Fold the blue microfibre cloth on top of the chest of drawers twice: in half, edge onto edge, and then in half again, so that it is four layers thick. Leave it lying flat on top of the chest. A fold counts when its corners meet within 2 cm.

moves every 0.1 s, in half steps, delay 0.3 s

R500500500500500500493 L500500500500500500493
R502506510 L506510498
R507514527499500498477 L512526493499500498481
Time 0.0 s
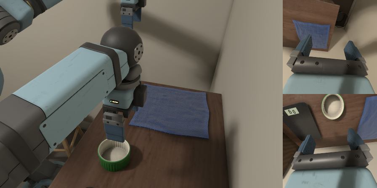C536 R490581339500600500525500597094e438549255 L490558444500600500525500597094e424530518

R513526553498498496500 L521550487498498496500
R520538578498498494482 L532574483498498494482
R524546594500498494500 L539590479500498494500
R526550600500496494487 L542598476500496494486
R524554600499496492500 L541600474497496493500
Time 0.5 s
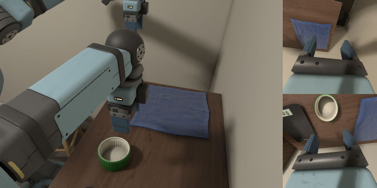C536 R493587349502600499524500597053e441551265 L495568442502600499524500597053e427531516

R525558602499498492493 L541602474497498493494
R523560597499498492500 L538604478499498492500
R521562587500496494500 L536602478499496492500e537536480
R518554568500498494500 L529586481
R514542548 L521564487498498496500
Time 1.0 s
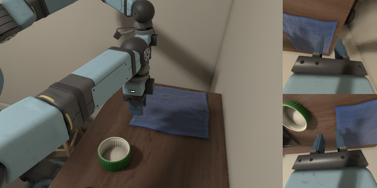C536 R500602377508600498521500598033e444557292 L506596435508600498521500598033e437535511

R508528529 L512538493
R502516516501498497500 L506522493
R501508508 L503514497
R502506506 L502508499
hold
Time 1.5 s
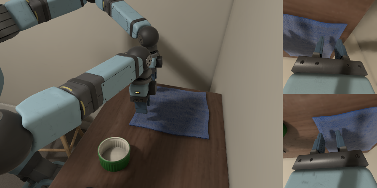C536 R503612389511599498520500598033e443562306 L511612432511599498520500598033e443541507

hold
hold
R501516497 L502516499
R503534497 L504534500
R505546496 L505546502
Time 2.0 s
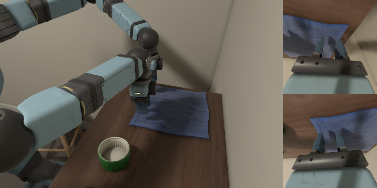C536 R503613390512599498520500598033e443562307 L511613432511599498520500598033e444541507

R505546496 L503548503
R499540498 L498540501e507506495
R494528496 L494528496499498498500e505502496
R479518487500498500497 L480518489500498500497e502504499
R467518479 L468518481e500502500
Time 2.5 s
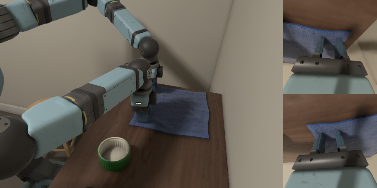C536 R504623389512599498520500598033e442567307 L512623432511599498520500598033e446544505

R462518477 L460518477
R460518476 L456518477
R457518479 L454518482e490516513
R455518486 L452518489e485524517
R453518496 L452518498
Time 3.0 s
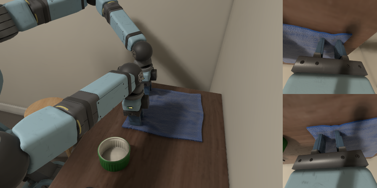C536 R496623385512599499519499598030e443568299 L505623428512599498519500598030e446543506

R453518502 L452518505500500500503
R457518507498500501503 L456518509
R464518508 L463518511
R479518507 L480518508499500503497
L492518506
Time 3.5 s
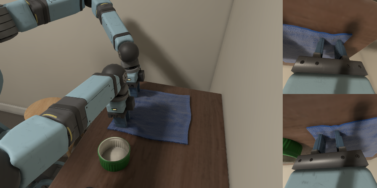C536 R484623383512599498519499598030e444567291 L493623426513599498519500598033e441547510

R498518501499500503497
L499518503501500502500
hold
hold
hold
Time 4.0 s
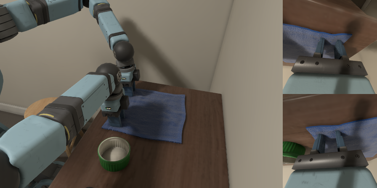C536 R481623384512599498519500598031e444567290 L489623427512599497519500598030e438548512

R504500500 L502500504
R512478497499500498500 L510478502
R537452489500500494503 L538454497499500498503
R562436478497500488500 L564436488500500496500
R588448472496500484500e502470504 L593450483500500496500e542470461
R604472470498500484500 L612474484498502496500e551472451
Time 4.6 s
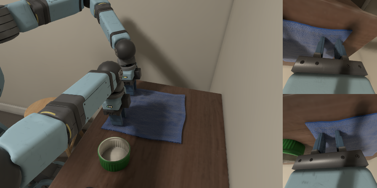C536 R483620383512599498519500598030e444566290 L491620427511599498519500598030e438547512

R614490466497500482500 L619490483498502494500
R613494464496502480500 L616498482500500494500
R607498466496502480500 L612502484500500494500
R602502469497500482500 L606506484e549502441
R581506475496500486500 L583506487498500496500e539500449
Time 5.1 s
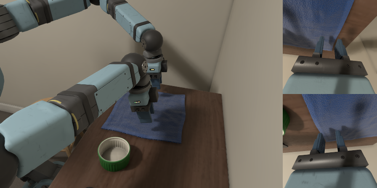C536 R509610375527596495520500598033e444559292 L519611423515599497520500598033e449542502

R556506483498500490500 L557506491500500496500
R533504491499500492500 L533506497500500496500
R517504495 L521504498
R510504498 L512504497
R506502498499500498500 L506502500
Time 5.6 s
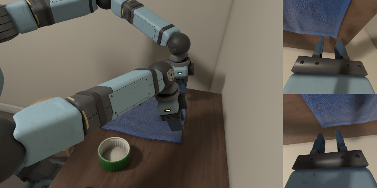C536 R531611368538592492520500598033e444559300 L541612420518598496520500598033e461542488

R502500499
hold
hold
hold
R508516499502500504500 L508514499
R516532496501500508500 L516530498
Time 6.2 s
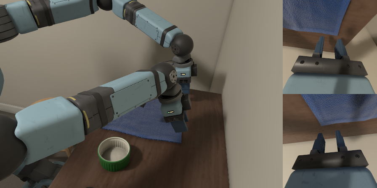C536 R533611368540591492520500598033e444560301 L543612419519598496520500598033e462543486

R517542495501500508500 L520542496
R516544496503500507500 L516544498500502500500
R510536498 L510536498
R504528500499500503491 L504526498500500500491e505506491
R501516502 L499514498
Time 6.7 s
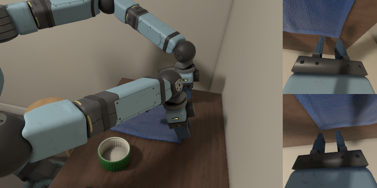C536 R536618367535593493520500598033e443563306 L547619419519598496520500598033e464546483

R502506504500500500490 L498508496500500500490
R504508505500500500490 L500510494
R504508505500500500490 L500508496500500500490
R502506506500500500492e496514506 L500508494500500500490
R502506504500500500493e497520503 L500508496500500500493
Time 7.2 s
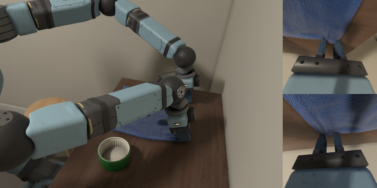C536 R537622368533594493520500598015e442567311 L547623418519598496520500598023e466548481

R501508502e496516500 L500508496500500500493
L499508498
hold
hold
hold
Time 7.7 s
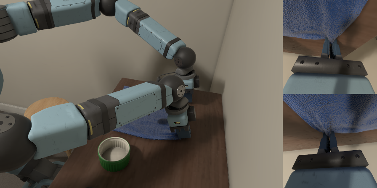C536 R537622369534594493520500598005e441570313 L547623416519598495520501598007e466548481

R494492502498500496500 L494492502501500497500
R486474504500500494500 L487474505499500492500
R474452504498500490500 L473450509498500486500
R460432508496500484500 L459432511496500480500
R448428511496500480500 L448428511495500476500e449468565
R440432512495500478500 L441432514496500474500
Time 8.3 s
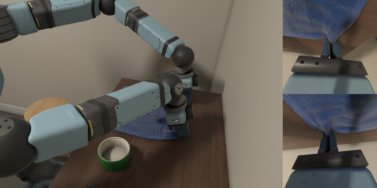C536 R535620369536593493520500598005e442569308 L546621416522597495520500598007e464547483

R432440513495500478500 L433440517495500472500
R424450516495502476500 L426448520493500468500
R419466518495502472500 L418466521493500466500
R414486518494500470500e500482478 L413486521492500464500
R416512517494500474500e500500489 L418512521493500466500e427534558
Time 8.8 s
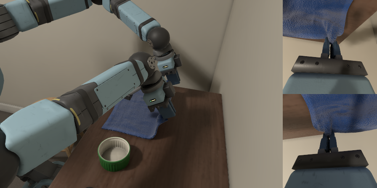C536 R519601373554583489520500598005e444556290 L529601420547588490520500598007e446541505

R421532518493500477500 L422532520494500470500
R427544517494500481500 L425542518496500474500
R431548516496500484500 L430548518495500478500
R438544513497500488500 L437546515498500484500
R442540511498500490500 L443540515499500487500
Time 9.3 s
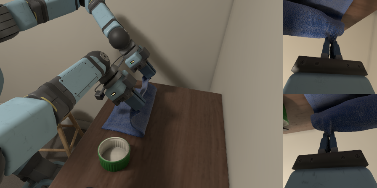C536 R496602378573566485520500598005e444555288 L507602425571569485520500598007e427551520

R454532510 L455532512499500492500
R468522507498502496500e499520509 L467524509498500496500
R484512502e500512504 L484514504
L496504502
hold
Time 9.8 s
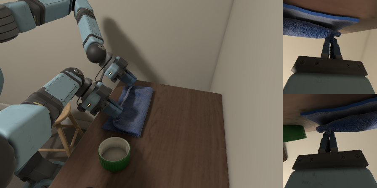C536 R482612381579559484520499598005e444558291 L492612429579559483521500598007e418556525

R500500500
R500500500500500500530 L501500502502500499528
hold
hold
hold
hold
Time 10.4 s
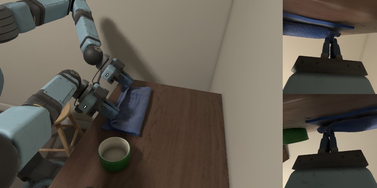C536 R480613381580558484521499598005e444560292 L490613429580558483521500598016e416557525

hold
R490482491500496504500 L496490495501488508500
R478464479502492510500e501488482 L488478488501476517500e545480479
R467446462503488518500e498472434 L483466470501460528500e583464455
R460438445504482526500 L483464453501446539500
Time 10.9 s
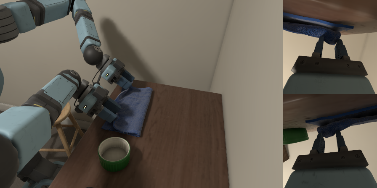C536 R480613381580558483521500598035e444560292 L490613429580558484520500598035e416557525

R461446432504480531500 L486472430497438545500
R462460425503478533500 L489482411491434545500
R465472421501478534500 L490490398484432546500e619464375
R466476419499478535500 L493494390479434543500e596478382
R466478419497476536500 L495498388475434539500e574496398
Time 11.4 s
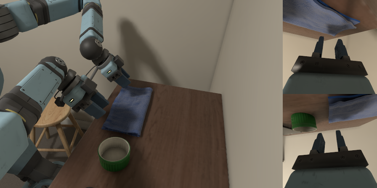C536 R471600370569572495508500600035e443552273 L486606420561579512480501598035e441548510

R467480421495476535500 L495504389469434535500
R468484422494478533500 L496512396465438530500
R468486427496480532500 L496522402464442523500
R471490441494484526500 L497528419468450517500
R478494453493488520500 L499528440474462511500e510526483
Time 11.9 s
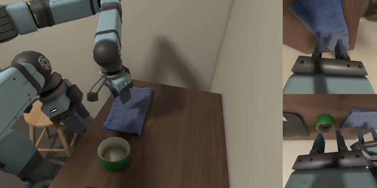C536 R461593348542590506486500599035e434549246 L484604390515597517425500566035e465544481

R486496471497492514500 L500522463483474505500
R490498482499496507500 L498514479488486503500
R496500491498498505500 L500508489494494500500
R498502496 L501504497496496500500
L500502500498498501500
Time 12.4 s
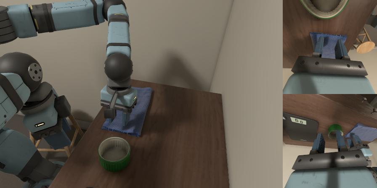C536 R455590333521598507472499596035e426549231 L484611370497600493404500529035e471553471

R499500498
hold
hold
L502516504
L500532506500498500500
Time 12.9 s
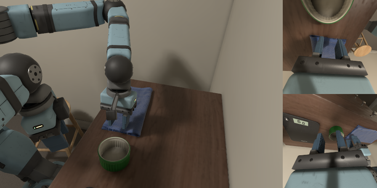C536 R454590332519598506471500596035e425549231 L483612369497599490404500526035e471554471

L501540508500496500500
L501542508500496500500
L500536504
L501528502
L500514500
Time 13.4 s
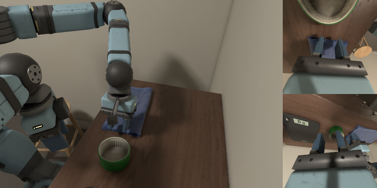C536 R454590332519598506471500596035e425549231 L484618370497599490403500525035e470558472

hold
L500508500500500500490
hold
hold
hold
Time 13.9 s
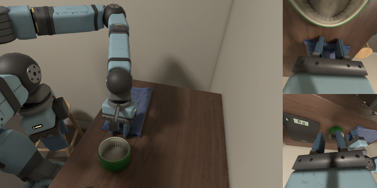C536 R454590332519598506471500596035e425549231 L484623370498599490403500524035e470559472

L500506500500500500490
L500506500500500500490
hold
L500506500500500500492
L500506500500500500492
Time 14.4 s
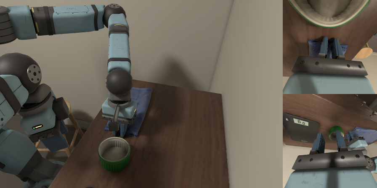C536 R454590332519598506471500596035e425549231 L484623370498600491403500524016e470559472

hold
L500508500499500503495
L500508500499500503495
hold
hold
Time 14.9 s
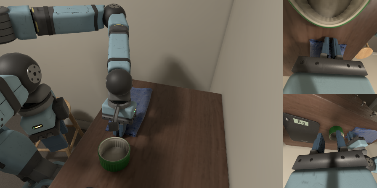C536 R454590332519598506471500596035e425549231 L484623370498600491403500524007e470559472

L501492508494500502500
L502474516486500504500e482492540
R501500502 L505452528476500505500e468490563
L508432540469500509500e454492582
L511428552463500509500e441500592
Re501508502 L512434560459498511500e431506594
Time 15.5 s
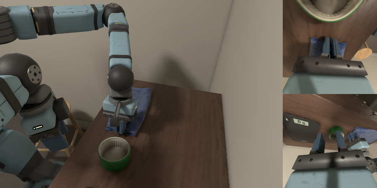C536 R454590332519598506471500596035e425549231 L484619373496599483403500524007e467558480

L512438566455498512500e424506592
L515444572453500511500
L517458577451500512500
L517476582449498513500
L518494586449498513500
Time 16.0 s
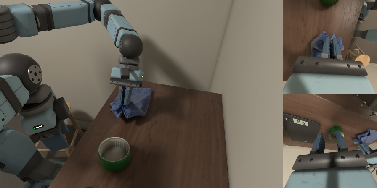C536 R454590332519598506471500596035e425550231 L487602386488587452403500523007e452559500

L518510586451500512500
L515526578455500512500
L514538570463498509500
L511546558470498506500
L509550548476500505500
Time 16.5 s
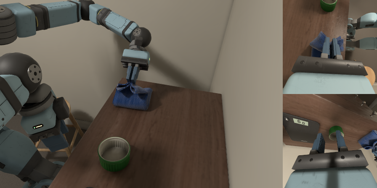C536 R454590332519598506471500596035e425550231 L492597411481550416403500522007e427565519

L506542536484500504500e496504502
L505530524490500502500
L503514512
L501506502
hold
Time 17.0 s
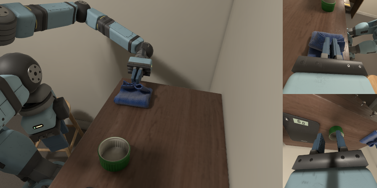C536 R454590332519598506471500596035e426550231 L494609425480528406402500521007e424567521

hold
L500500500500500500528
hold
hold
hold
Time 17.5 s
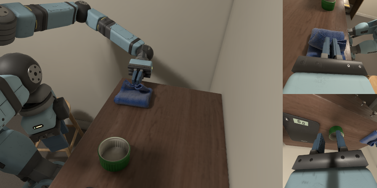C536 R454590332519598506471500596035e426550231 L495610426479527406402500522007e424568521

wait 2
L501498508508500499506
L502494516518500497518
L505490528532500493500
L508486536540500492512
L510486539544500491500
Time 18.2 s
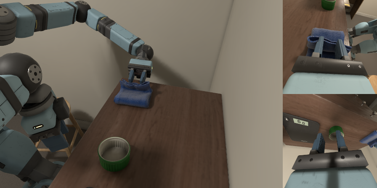C536 R454590332519598506471500596035e426550231 L495610427479529407402500522035e423567521

L507486538543500489506
L507488532534500493500
L504492520522500495500
L502498510512500497500
hold
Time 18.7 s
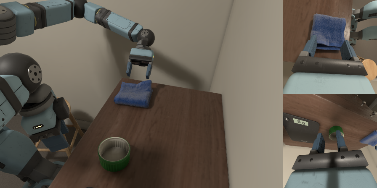C536 R454590332519598506471500596035e426550231 L497606437484564425402500521070e420562524

hold
hold
L498506490512500497500
L499512481526500494505
L497518471538500493500
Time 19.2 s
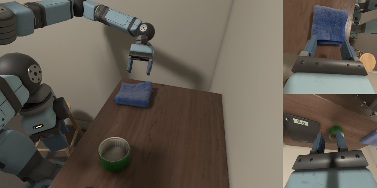C536 R454590332519598506471500596035e426550231 L497606439485570430402500521070e420561524

L494522466548500491509
L494524464554500489500
L495526467551500487500
L498532479541500489500e544500471
L498540490530500494500e532502478
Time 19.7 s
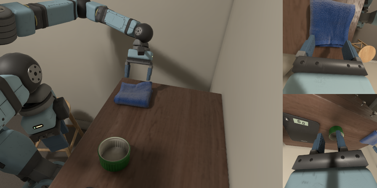C536 R454590332519598506471500596035e426550231 L496610432490589456402500521079e426562521

L500540496520500496500e522506484
L499536498514500496500e513508490
L501520502507500497500e507500495
Le502498499
hold
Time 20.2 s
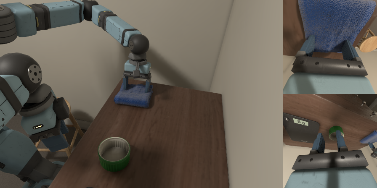C536 R454590332519598506471500596035e425549231 L496620428497599487402500521079e437563513

hold
L499484503494502502500
L499458507489500505505
L499434524476500505500
L498416546466500507512
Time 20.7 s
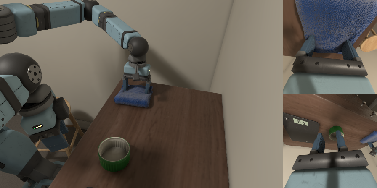C536 R454590332519598506471500596035e426550231 L496619428497599487402500522079e437563514

L495416567460500508500
L496428573460500508500
L497448560468500507500
L499466539479500507500
L500482520488500503500
